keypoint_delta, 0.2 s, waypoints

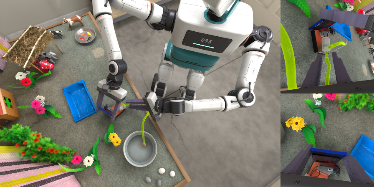R -168 702 175, -31 77 -56, -86 2 50, 79. L -50 728 234, -83 52 22, -37 -79 50, 28. Camera 782, 1 93 38, 100 -1 0

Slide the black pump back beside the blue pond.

R500500500482500509515499489 L502499499500500500500500500
